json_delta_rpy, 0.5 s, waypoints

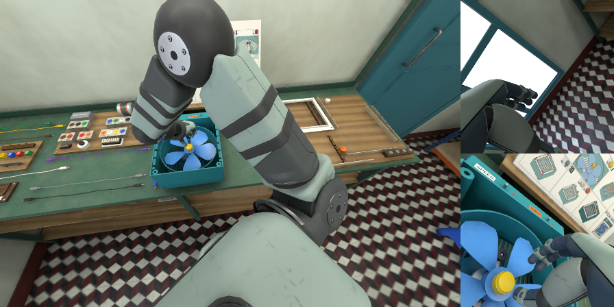R 497 -181 148, 0 0 -100, 51 -86 0, 32, tips 13 17 104, 20 62 105, 5 62 105, -8 34 55. L 141 590 169, 0 0 -100, -63 -78 0, 81, tips 13 10 103, 18 -89 104, 3 -89 105, -11 -90 102. Base. Head -43 57. Camera 105 -44 638, 40 -37 -84, -68 -74 0

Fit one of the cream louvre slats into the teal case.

{"right": {"position": {"x": -56.2, "y": -97.7, "z": 15.9}, "rotation": {"roll": 0.0, "pitch": 0.0, "yaw": -16.3}, "grip": 0.24, "thumb": {"thumb_x": -0.3, "thumb_y": 6.8, "thumb_z": 0.3}, "index": {"index_x": -0.2, "index_y": -7.6, "index_z": 0.9}, "middle": {"middle_x": 0.0, "middle_y": -7.1, "middle_z": 0.7}, "ring": {"ring_x": 0.0, "ring_y": 0.0, "ring_z": 1.0}}, "left": {"position": {"x": -0.2, "y": -0.5, "z": 0.3}, "rotation": {"roll": 0.1, "pitch": -0.1, "yaw": 0.0}}, "base": {"forward": -0.1, "left": -0.1, "turn_left": 0.0}}
